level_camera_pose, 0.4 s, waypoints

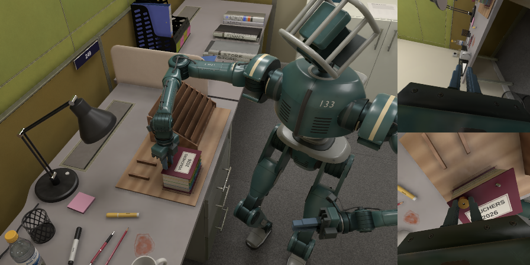R -136 931 858, 0 100 0, 55 0 84, 23. L 293 917 572, -100 8 -2, 8 100 0, 13. Base. Camera 1047, -1 67 74, 100 2 0
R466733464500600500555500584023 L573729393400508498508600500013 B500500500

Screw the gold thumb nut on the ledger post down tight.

R466731464500600500545500589036
